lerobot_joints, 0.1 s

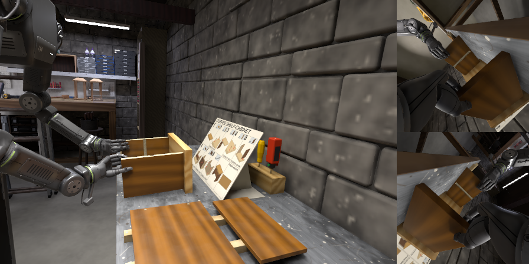R joints -8 26 -49 75 -156 -43 79, 379 -86 117, 100 0 7, 0 100 0, 11, tips 13 26 104, 18 49 106, 3 49 106, -10 49 102, -24 49 91. L joints -21 16 -6 73 -31 53 -59, 377 194 117, 100 0 7, 0 100 1, 11, tips 12 -26 104, 14 -49 106, 4 -50 105, -11 -50 102, -24 -49 92. Torso joints 931. Base. Camera 355 -885 406, 33 93 -19, 94 -33 5
{"right_j1.pos": -7.7, "right_j2.pos": 25.9, "right_j3.pos": -49.2, "right_j4.pos": 74.7, "right_j5.pos": -155.8, "right_j6.pos": -43.0, "right_j7.pos": 79.2, "right_grip.pos": 13, "right_thumb_x.pos": 13.0, "right_thumb_y.pos": 25.6, "right_thumb_z.pos": 104.2, "right_index_x.pos": 18.4, "right_index_y.pos": 48.5, "right_index_z.pos": 106.5, "right_middle_x.pos": 3.0, "right_middle_y.pos": 49.2, "right_middle_z.pos": 105.7, "right_ring_x.pos": -10.5, "right_ring_y.pos": 49.1, "right_ring_z.pos": 102.4, "right_little_x.pos": -24.3, "right_little_y.pos": 48.6, "right_little_z.pos": 91.3, "left_j1.pos": -20.8, "left_j2.pos": 15.6, "left_j3.pos": -6.4, "left_j4.pos": 72.9, "left_j5.pos": -30.6, "left_j6.pos": 53.1, "left_j7.pos": -58.6, "left_grip.pos": 13, "left_thumb_x.pos": 12.2, "left_thumb_y.pos": -26.0, "left_thumb_z.pos": 104.3, "left_index_x.pos": 13.7, "left_index_y.pos": -49.1, "left_index_z.pos": 105.7, "left_middle_x.pos": 3.9, "left_middle_y.pos": -49.6, "left_middle_z.pos": 105.2, "left_ring_x.pos": -10.9, "left_ring_y.pos": -49.9, "left_ring_z.pos": 102.1, "left_little_x.pos": -24.4, "left_little_y.pos": -49.0, "left_little_z.pos": 91.6, "t1.pos": 931.0, "forward.pos": 0.0, "left.pos": 0.0, "turn_left.pos": 0.0}

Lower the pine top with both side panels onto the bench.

{"right_j1.pos": -7.4, "right_j2.pos": 26.5, "right_j3.pos": -50.3, "right_j4.pos": 74.8, "right_j5.pos": -154.4, "right_j6.pos": -43.7, "right_j7.pos": 78.5, "right_grip.pos": 14, "right_thumb_x.pos": 12.6, "right_thumb_y.pos": 24.9, "right_thumb_z.pos": 104.1, "right_index_x.pos": 16.4, "right_index_y.pos": 49.5, "right_index_z.pos": 106.4, "right_middle_x.pos": 3.0, "right_middle_y.pos": 50.1, "right_middle_z.pos": 105.6, "right_ring_x.pos": -10.4, "right_ring_y.pos": 49.9, "right_ring_z.pos": 102.4, "right_little_x.pos": -24.3, "right_little_y.pos": 49.7, "right_little_z.pos": 91.3, "left_j1.pos": -20.9, "left_j2.pos": 15.5, "left_j3.pos": -6.4, "left_j4.pos": 73.0, "left_j5.pos": -30.4, "left_j6.pos": 53.2, "left_j7.pos": -58.6, "left_grip.pos": 14, "left_thumb_x.pos": 12.3, "left_thumb_y.pos": -25.7, "left_thumb_z.pos": 104.1, "left_index_x.pos": 15.7, "left_index_y.pos": -50.1, "left_index_z.pos": 105.7, "left_middle_x.pos": 4.1, "left_middle_y.pos": -50.7, "left_middle_z.pos": 105.2, "left_ring_x.pos": -10.6, "left_ring_y.pos": -50.9, "left_ring_z.pos": 102.1, "left_little_x.pos": -24.6, "left_little_y.pos": -50.0, "left_little_z.pos": 91.4, "t1.pos": 931.2, "forward.pos": 0.0, "left.pos": 0.0, "turn_left.pos": 0.0}
